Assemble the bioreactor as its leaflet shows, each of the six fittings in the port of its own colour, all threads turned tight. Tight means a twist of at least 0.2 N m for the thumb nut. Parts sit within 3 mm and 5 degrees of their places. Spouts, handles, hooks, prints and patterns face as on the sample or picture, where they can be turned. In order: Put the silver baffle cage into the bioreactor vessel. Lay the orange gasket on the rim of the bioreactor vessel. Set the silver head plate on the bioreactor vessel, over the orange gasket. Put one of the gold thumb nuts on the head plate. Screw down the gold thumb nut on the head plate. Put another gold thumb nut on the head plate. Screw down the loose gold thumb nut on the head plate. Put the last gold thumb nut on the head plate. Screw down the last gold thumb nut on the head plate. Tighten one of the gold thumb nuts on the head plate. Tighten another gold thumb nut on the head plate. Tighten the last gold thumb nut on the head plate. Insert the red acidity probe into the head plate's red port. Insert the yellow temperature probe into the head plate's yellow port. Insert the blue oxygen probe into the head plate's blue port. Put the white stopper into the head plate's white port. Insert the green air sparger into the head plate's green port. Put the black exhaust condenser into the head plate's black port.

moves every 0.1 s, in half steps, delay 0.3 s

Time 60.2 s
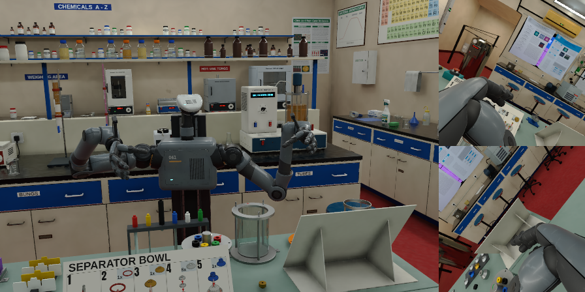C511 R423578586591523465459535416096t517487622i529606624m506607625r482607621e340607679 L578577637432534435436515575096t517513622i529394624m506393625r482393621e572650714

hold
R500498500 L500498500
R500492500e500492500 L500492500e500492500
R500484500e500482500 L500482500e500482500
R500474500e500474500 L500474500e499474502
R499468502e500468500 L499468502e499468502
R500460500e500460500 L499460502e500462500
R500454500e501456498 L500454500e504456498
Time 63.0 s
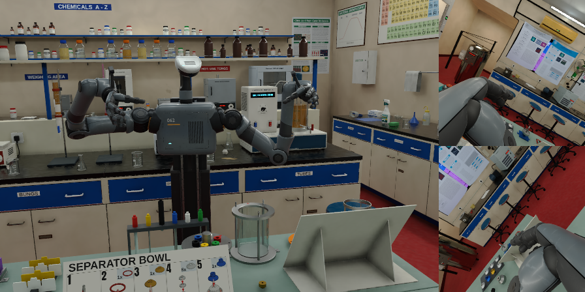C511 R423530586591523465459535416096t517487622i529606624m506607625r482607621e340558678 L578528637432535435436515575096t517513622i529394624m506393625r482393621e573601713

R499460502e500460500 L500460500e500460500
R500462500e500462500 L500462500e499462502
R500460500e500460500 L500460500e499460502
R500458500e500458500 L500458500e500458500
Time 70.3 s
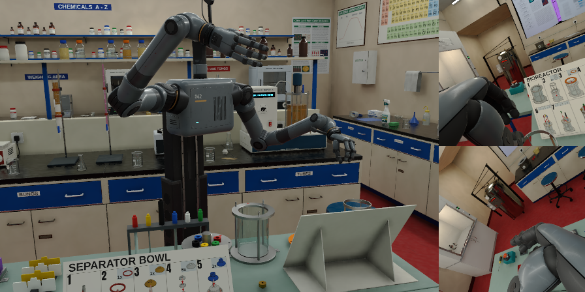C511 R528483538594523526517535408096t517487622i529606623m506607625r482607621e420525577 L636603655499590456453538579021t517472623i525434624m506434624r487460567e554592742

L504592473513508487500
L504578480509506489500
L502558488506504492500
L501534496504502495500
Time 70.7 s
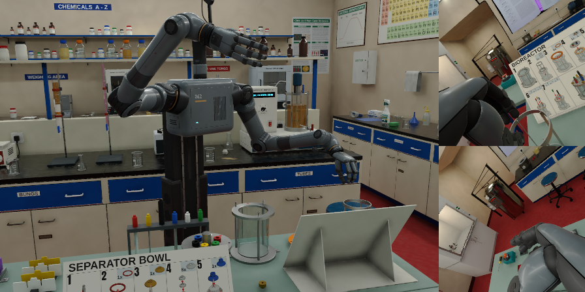C511 R528483538594523526517535408096t517487622i529606623m506607625r482607621e420525577 L637621649506593465463535586021t517472623i525434625m506434624r487460567e555593739

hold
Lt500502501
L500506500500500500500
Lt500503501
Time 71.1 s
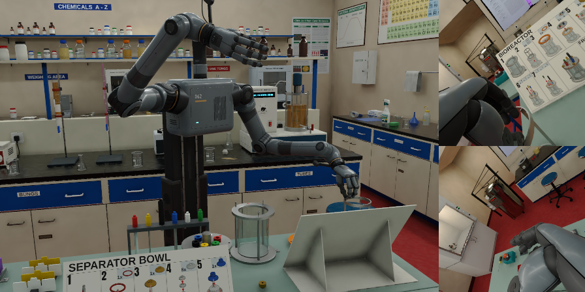C511 R528483538594523526517535408096t517487622i529606623m506607625r482607621e420525577 L638634646511595469468533589020t517471623i525434625m506434624r487460567e555594735

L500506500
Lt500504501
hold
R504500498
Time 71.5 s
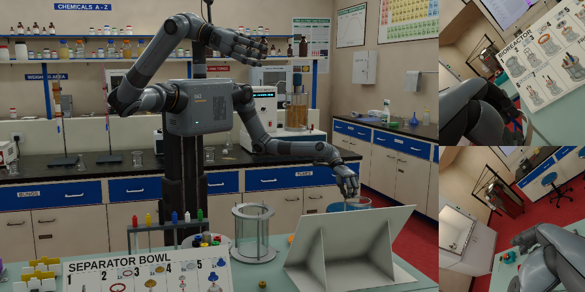C511 R528483538594523526517535408096t517487622i529606623m506607625r482607621e420525577 L638634646511594469468533589020t517471623i525434625m506434624r487460567e555594735

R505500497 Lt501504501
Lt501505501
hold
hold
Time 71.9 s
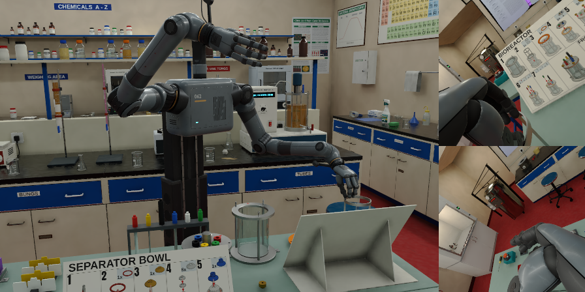C511 R528483538594523526517535408096t517487622i529606623m506607625r482607621e421525577 L638634646511595469468533589021t517471623i525434625m506434624r487460567e555594735

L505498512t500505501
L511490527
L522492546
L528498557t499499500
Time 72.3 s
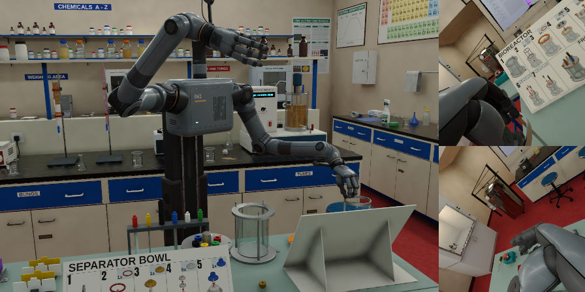C511 R528483537594523526517535408096t517487622i529606623m506607625r482607621e421525577 L639634647511595469468533589022t518472624i525434625m506434624r487460567e556593735

L525508549499500502500t500497499
R499500502 L516516531
L507512514
hold
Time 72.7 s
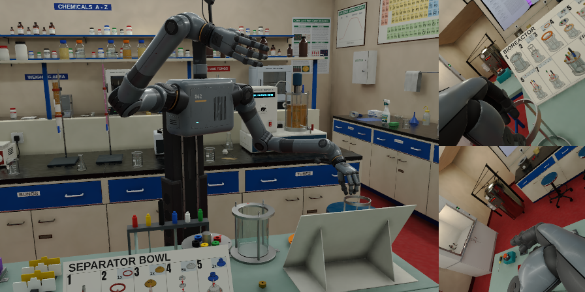C511 R528483538594523526517535408096t517487622i529606623m506607625r482607621e421525577 L644633657511595469468533589024t517475624i525434625m506434624r487460567e557591740

hold
hold
L497508500
L496514502500500497500
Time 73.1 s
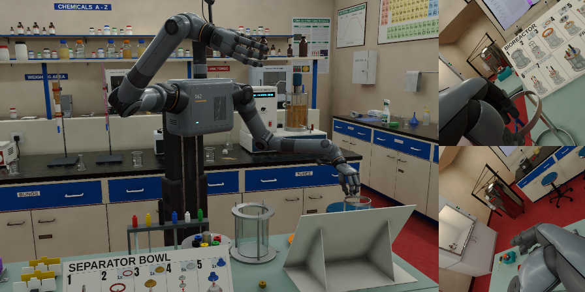C511 R528483537594523526517535408096t517487622i529606623m506607625r482607621e421525577 L645635659510595469468533589022t517473623i525434625m506434624r487460567e558591741

L496520502
L497520500
L500514500
hold
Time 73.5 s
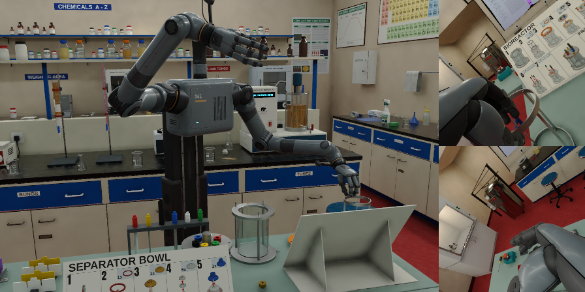C511 R528483538594523526517535408096t517487622i529606623m506607625r482607621e421525577 L644638659512594469468533589022t517473623i525434625m506434624r487460567e557591740

L500500500
hold
Lt500498500i500502500m500502500
Lt500496500i500504500m500504500
Li500505500m500504500
Lt500496500i500505500m500504500
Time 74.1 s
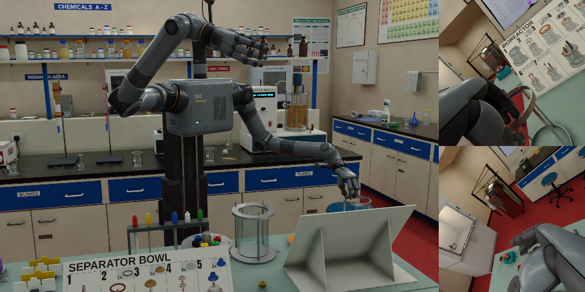C511 R528483538594523526517535408096t517487622i529606623m506607625r482607621e421525577 L644639659512594469468533589021t517472623i525435625m506434624r487460567e557592740

Lt500497500i500505500m500504500
Lt499497500i500505500m500504500
Lt499497500i500505500m500505500
Lt500496500i500505500m500505500
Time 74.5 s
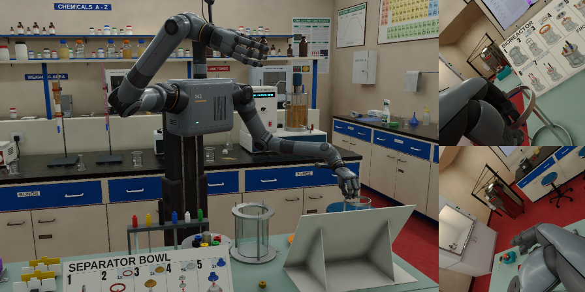C511 R528483538594523526517535408096t517487622i529606623m506607625r482607621e421525577 L644639659512594469468533589012t517468623i525440625m506439624r487460567e557592740

Lt500496500i500505500m500505500
Lt500496500i500501500m500505500
Lt501495498i500504498m500502498
Lt502483493i499510495m500508495r500500498
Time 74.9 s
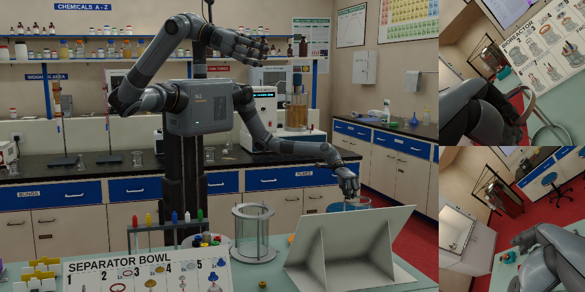C511 R528483538594523526517535408096t517487622i529606623m506607625r482607621e421525577 L644639659512594469468533589003t517464624i524446625m506445625r487460567e557592740

Lt504472487i499516493m500513492r500500497
Lt504470485i499517492m500514492
Lr500500497
Lr500500497
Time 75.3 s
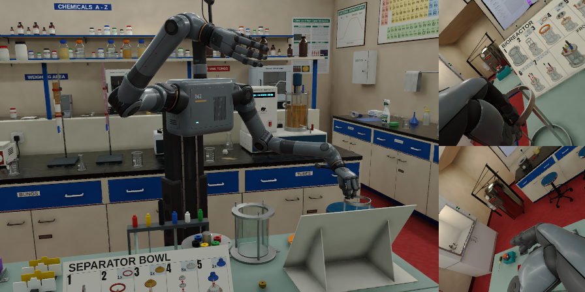C511 R528483538594523526517535408096t517487622i529606623m506607625r482607621e421525577 L644640659512594469468533589000t517462623i524447624m506446624r487460566e557592740

Lt505472486m500514492r500500497
Li499517492r500500497
hold
L500496500r500499497
L500478500
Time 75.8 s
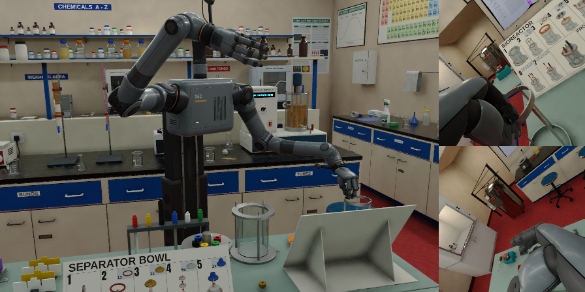C511 R528483538594523526517535408096t517487622i529606623m506607625r482607621e421525577 L644640659511594469468533589000t516461622i524447624m506446624r487460560e557592740

L497454500500502500500
L485434493500508500500r500499499
L467424483500514500500
L451422475497522500500e500494516
L437426469497528500500
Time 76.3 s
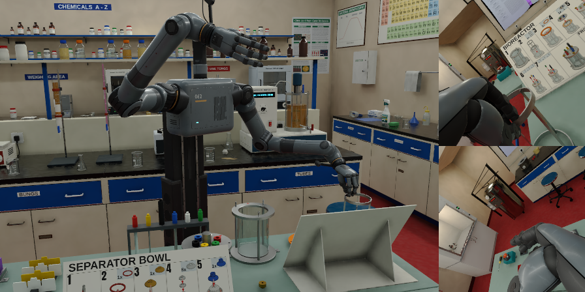C511 R529483537594523526517535408096t517487622i529606623m506607625r482607621e421525577 L644633659511595469469533589000t516461622i524446625m506446624r487459558e557590742

L431430464497532500500
L428434462499536502500
L430440463499536502500
L434444464497536500500
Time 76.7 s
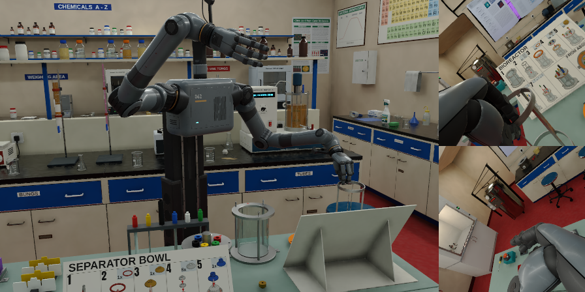C511 R528483538594523526517535408096t517487622i529606623m506607625r482607621e421525577 L632617653506594467485533593000t516461622i524446625m506446624r487458557e558589746

L434448464497538500500
L435452465497538500500
L437456466497538500500
L440458466497538503500
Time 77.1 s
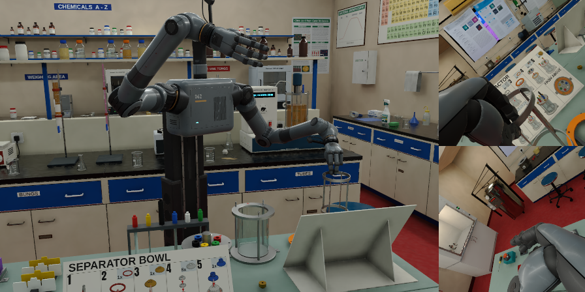C511 R529483538594523526517535408096t517487622i529606623m506607625r482607621e421525577 L617605645497594466510534594000t516461622i524446625m506446624r487458557e563586745

L440460466497538503500
L440462466497536500500
L439462468497536500500
L439462468497536503500
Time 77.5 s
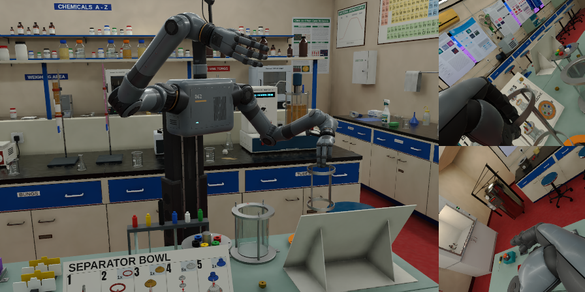C511 R528483538594523526517535408096t517487622i529606623m506607625r482607621e421525577 L603596638487594468535535587000t516461622i524446625m506446624r487458557e569584740

L439464468497538503500
L438468465499538502500
L438468465499536502500
L435468465499536502500
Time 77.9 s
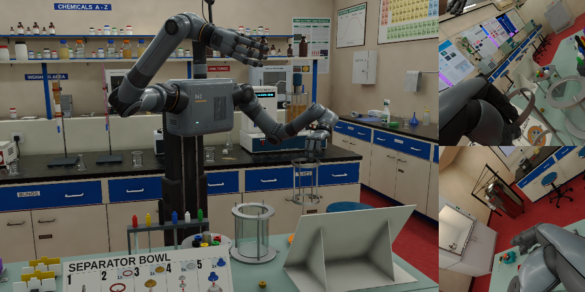C511 R528483538594523526517535408096t517487622i529606623m506607625r482607621e421525577 L589588631478593472557536574000t516461622i524446625m506446624r487458557e575582732

L431470464497536503500
L428472462497536503500
L426474460499536502500
L423478458499536502500
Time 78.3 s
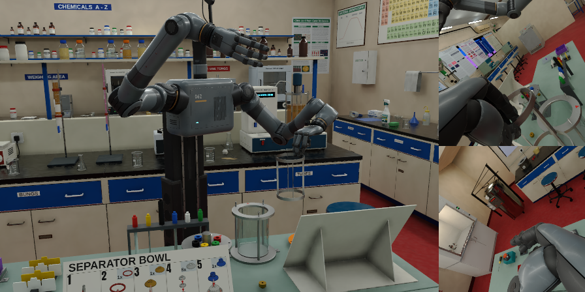C511 R529483537594523526517535408096t517487622i529606623m506607625r482607621e421525577 L575582624471593478575536555000t516461622i524446625m506446624r487458557e580580720

L419486457499536502500t506473487i498518491r500499499e492496421
L419496457499534502500
L434514464499526502500
L452532476500516503500
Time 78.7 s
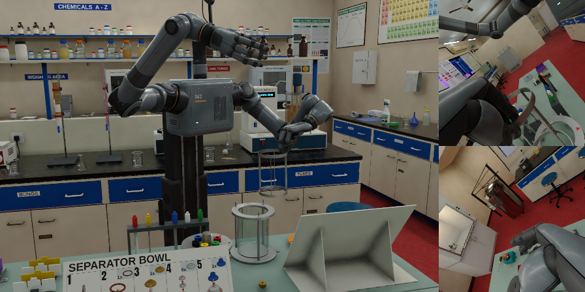C511 R529483538594523526517535408096t517487622i529606623m506607625r482607621e421525577 L559577616465593487587537533000t516461622i524446625m506446624r487458557e580578703

L475540490499508502500
L493538496499504502500
L502524501
L502508501
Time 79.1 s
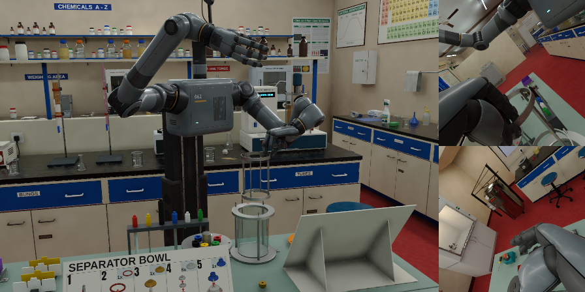C511 R528483537594523526517535408096t517487622i529606623m506607625r482607621e421525577 L546582609463593493591538517000t517461622i524446625m506446624r486457556e577579695

hold
hold
hold
hold
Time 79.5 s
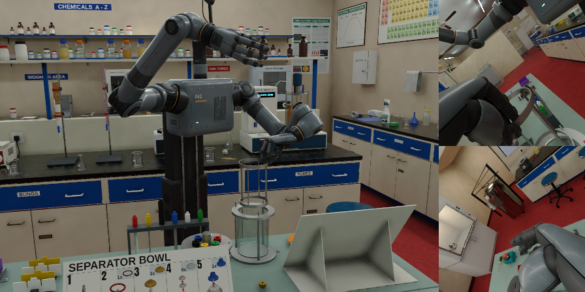C511 R529483538594523526517535408096t517487622i529606623m506607625r482607621e421525577 L546586609462592493591538516000t517461622i524446625m506446624r486457556e576579695

L500500503499500502500
L500506503499502502500
L502508501
L500510500499502502500
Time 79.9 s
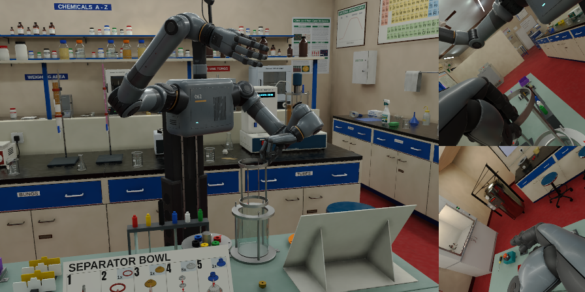C511 R528483537594523526517535408096t517487622i529606623m506607625r482607621e421525577 L546586609462592493591538516000t517461622i524446625m506446624r486457556e576580696

L500510503500502503500
L500510503500504503500
L502510501
L502510501499502502500
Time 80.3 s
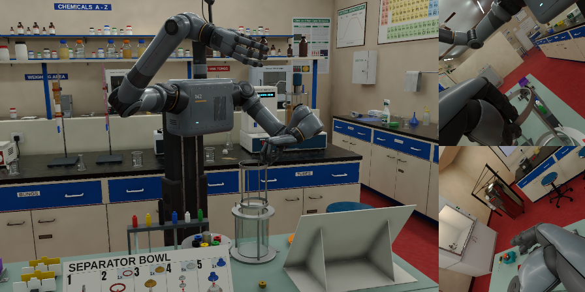C511 R528483537594523526517535408096t517487622i529606623m506607625r482607621e421525577 L546589609461592493591539515000t517461622i524446625m506446624r486457556e576580696

L500510503499502502500
L500510503
L500510503499502502500
L500510500
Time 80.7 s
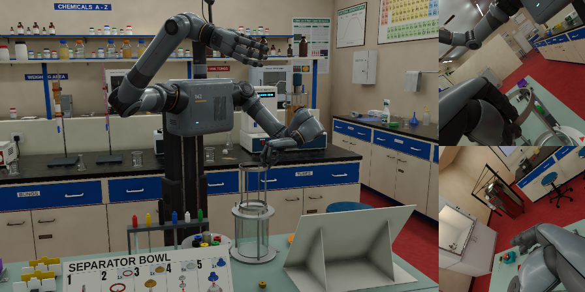C511 R528483537594523526517535408096t517487622i529606623m506607625r482607621e421525577 L546591610460592494591540513000t517461622i524446625m506446624r486457556e575581696

L500510500
L500510500
L499510502
L499510502
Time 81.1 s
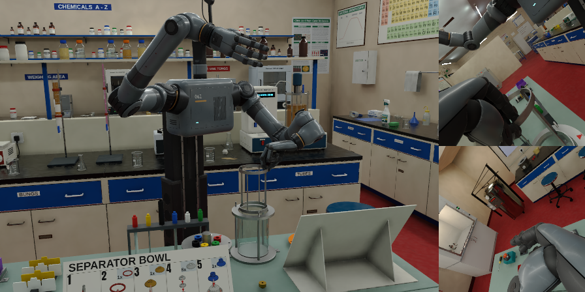C511 R528483538594523526517535408096t517487622i529606623m506607625r482607621e421525577 L546593610460591494591541512000t517461622i524446625m506446624r486457556e575581696

L502510501
L502508501t504473487i498519491
hold
hold
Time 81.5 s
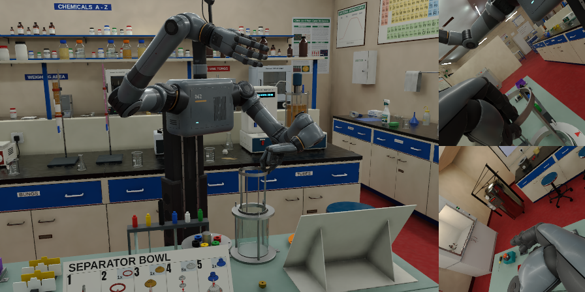C511 R528483537594523526517535408096t517487622i529606623m506607625r482607621e421525577 L546596610460591494591541512000t517461622i524446625m506446624r486457556e574582697

L500500500
L500516500500502500500
L500534497500504500500
L500552497
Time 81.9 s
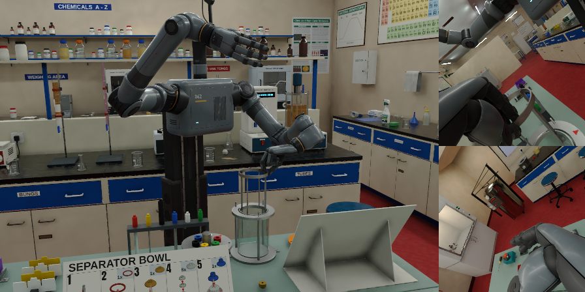C511 R528483537594523526517535408096t517487622i529606623m506607625r482607621e421525577 L546597610460591494591541512000t517461622i524446625m506446624r486457556e574582697

L500562500
L499566502
L499566502
L500566500
